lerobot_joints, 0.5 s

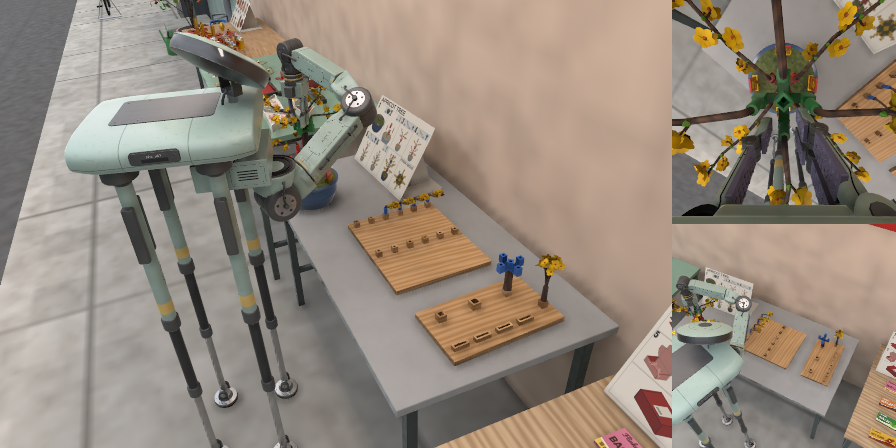R joints -26 118 -71 94 -58 106 69, 298 445 344, 0 -3 -100, 87 -50 1, 30. Torso joints 601. Base. Camera 372 -1325 1070, 1 83 -56, 99 -7 -8
{"j1.pos": -26.1, "j2.pos": 118.1, "j3.pos": -70.6, "j4.pos": 93.9, "j5.pos": -58.2, "j6.pos": 106.4, "j7.pos": 69.2, "grip.pos": 25, "t1.pos": 600.9, "forward.pos": 0.0, "left.pos": 0.0, "turn_left.pos": 0.0}

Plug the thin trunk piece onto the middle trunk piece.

{"j1.pos": -24.2, "j2.pos": 120.7, "j3.pos": -65.9, "j4.pos": 89.6, "j5.pos": -55.1, "j6.pos": 111.1, "j7.pos": 64.7, "grip.pos": 25, "t1.pos": 601.0, "forward.pos": 0.0, "left.pos": 0.1, "turn_left.pos": 0.0}
